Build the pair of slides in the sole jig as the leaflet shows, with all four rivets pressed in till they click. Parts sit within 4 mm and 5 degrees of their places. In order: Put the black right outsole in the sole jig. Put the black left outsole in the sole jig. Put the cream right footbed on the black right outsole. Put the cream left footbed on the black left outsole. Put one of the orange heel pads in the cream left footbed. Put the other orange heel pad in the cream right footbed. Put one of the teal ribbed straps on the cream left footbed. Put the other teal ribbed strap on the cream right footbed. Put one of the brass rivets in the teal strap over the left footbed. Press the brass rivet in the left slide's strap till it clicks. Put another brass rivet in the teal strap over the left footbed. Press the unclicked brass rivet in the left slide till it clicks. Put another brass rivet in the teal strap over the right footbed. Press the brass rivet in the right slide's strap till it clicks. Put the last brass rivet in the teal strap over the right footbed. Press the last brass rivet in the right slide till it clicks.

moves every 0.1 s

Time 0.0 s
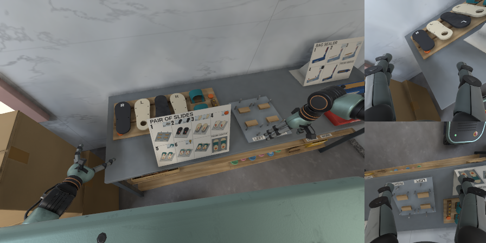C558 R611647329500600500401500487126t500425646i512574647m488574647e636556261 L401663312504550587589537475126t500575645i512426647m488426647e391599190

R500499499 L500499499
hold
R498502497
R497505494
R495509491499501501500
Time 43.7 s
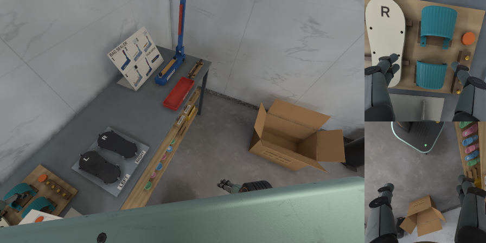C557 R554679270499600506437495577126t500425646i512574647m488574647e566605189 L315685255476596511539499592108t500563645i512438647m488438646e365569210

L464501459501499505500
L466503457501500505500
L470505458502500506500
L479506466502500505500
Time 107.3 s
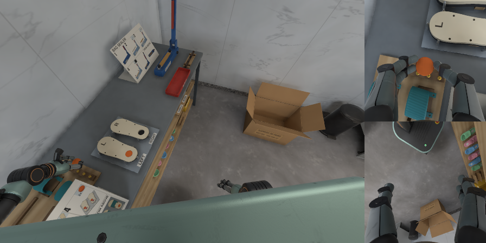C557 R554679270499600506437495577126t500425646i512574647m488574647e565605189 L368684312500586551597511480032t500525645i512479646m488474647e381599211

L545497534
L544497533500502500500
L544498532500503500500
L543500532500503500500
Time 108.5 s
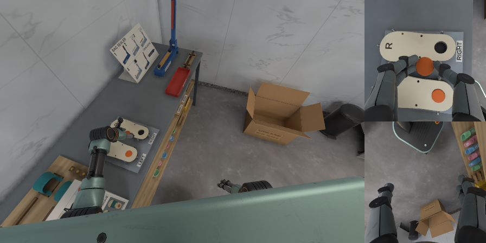C558 R554680269499600506437495577126t500425646i512574647m488574647e565605189 L420687353506586551594512469032t500525645i512479646m488474647e428627245

L539514529500503500500
L533516524500503500500t500495499i500501500m500507498
L524514517t500494499i500502500m500508498
L512510508t500493498i500503499m500509497
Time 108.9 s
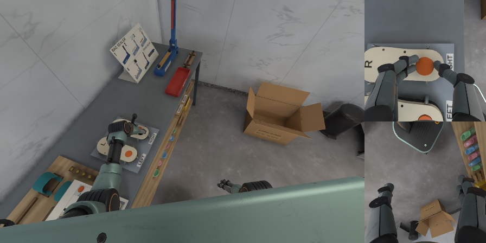C558 R554680269499600506437495577126t500425646i512574647m488574647e565605188 L434694363508586550593511465031t500525645i512480646m488474647e438625257

L504508502t500494499i500502500m500508498
L501507499t500497499i500499500m500507498
hold
L500501499
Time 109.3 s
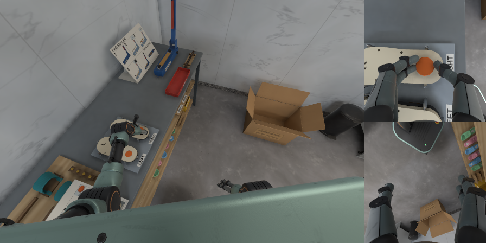C558 R554680269499600506437495577126t500425646i512574647m488574647e565605189 L435697364508586551593511466032t500526645i512480645m488474647e439624259

Lt500496499m500506499
hold
hold
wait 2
L499499498
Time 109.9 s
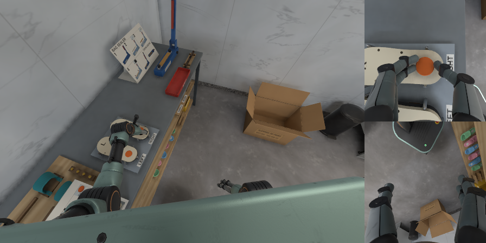C558 R554680269499600506437495577126t500425646i512574647m488574647e565605189 L435697364508586551593511466032t500526645i512479646m488474647e439624259

hold
hold
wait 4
L500502499
L499506499
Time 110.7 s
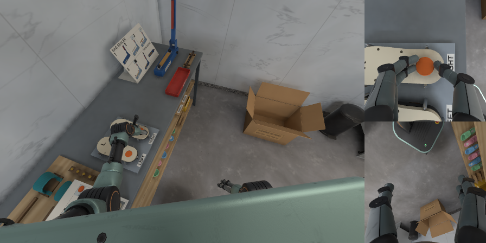C558 R554680269499600506437495577126t500425646i512574647m488574647e565605189 L435698364508586551593511466032t500526645i512479646m488474647e438624259

L499507499500501500500
L499506499
L500505500
L500505500
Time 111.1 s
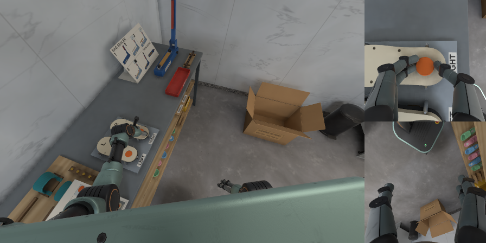C558 R554680269499600506437495577126t500425646i512574647m488574647e565605189 L435701364509586551593511465032t500526645i512479646m488474647e438624260

hold
L500501498t500495499
Lt500494499i500501500m500508499
Lt500493498i500502500m500509498
Lt500492498i500503500
Lt500491497i500503499m500511497
Lt500490497i500503499
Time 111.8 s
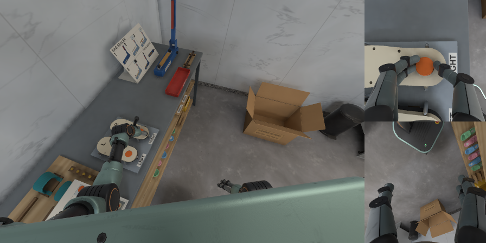C558 R554680269499600506437495577126t500425646i512574647m488574647e565605189 L434701364509586551593512465029t500524645i512482645m488474647e438623260

hold
Lt500492498m500509498
Lt500498499i500499500m500503499
Lt500501500i500498500m500499500
Lt500503500i500496500m500498500
Lt500504500i500495500m500497500
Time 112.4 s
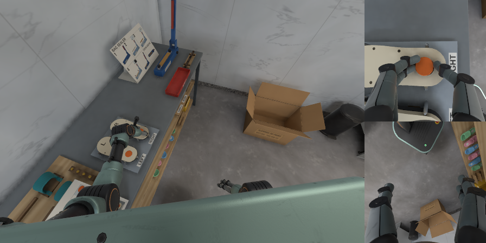C558 R554680269499600506437495577126t500425646i512574647m488574647e565605189 L434701364509586551593512465031t500525645i512482645m488472647e438623260

Lt500505500i500495500m500496500
Lt500507501i500491501m500495500
Lt500508501i500492502m500495500
Lt500508501i500493502
